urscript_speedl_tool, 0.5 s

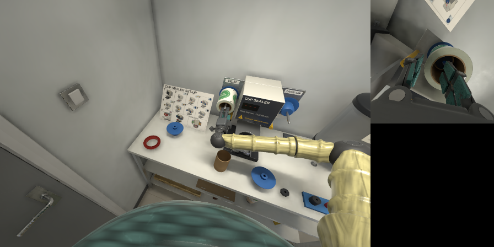R 261 587 664, 36 -1 93, -32 -94 11, 50. Base. Camera 843, 0 72 70, 100 0 0

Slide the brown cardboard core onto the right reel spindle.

speedl(in_tool([-0.017, -0.014, -0.134, 0.30, 0.31, 0.44]), a=5)
rq_move(141)
set_base([0.000, 0.000, 0.000])
